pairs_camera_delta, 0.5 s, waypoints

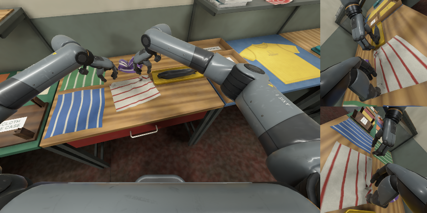R -88 -193 667, 8 46 89, -99 -7 13, 31, tips 16 23 124, 26 70 124, 6 71 124, -13 40 67. L -267 -149 634, -14 51 85, -76 49 -42, 30, tips 17 -24 124, 26 -70 124, 6 -70 124, -13 -40 67. Base. Head 0 55. Camera 1305, 0 -57 -82

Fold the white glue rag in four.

R: position x=+30 y=+27 z=-21 rotation rx=-5.6 ry=+14.0 rz=+21.9 thumb thumb_x=+0 thumb_y=+0 thumb_z=+0 index index_x=+0 index_y=+0 index_z=+0 middle middle_x=+0 middle_y=+0 middle_z=+0 ring ring_x=+0 ring_y=+0 ring_z=+0 | L: position x=+19 y=+42 z=-31 rotation rx=-3.8 ry=-15.1 rz=-29.0 grip=+1 thumb thumb_x=+0 thumb_y=+0 thumb_z=+0 index index_x=+0 index_y=+1 index_z=+0 middle middle_x=+0 middle_y=+1 middle_z=+0 ring ring_x=+0 ring_y=+0 ring_z=+0
